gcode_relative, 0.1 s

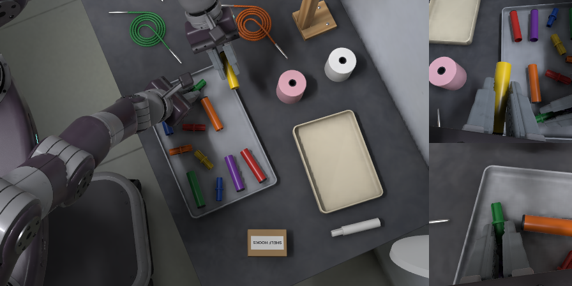R 419 224 24, 51 37 -77, 58 -82 -1, 12. L 503 225 139, 26 -59 -77, -96 -13 -23, 18. Base. Camera 413 -212 1370, 3 23 -97, 99 -15 0

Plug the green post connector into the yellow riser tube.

T1 G91 G1 X-0.2 Y-0.4 Z2.9 A0.0 B0.0 C0.0 S0.4
T2 G91 G1 X0.0 Y0.0 Z0.0 A0.0 B0.0 C0.0 S0.0
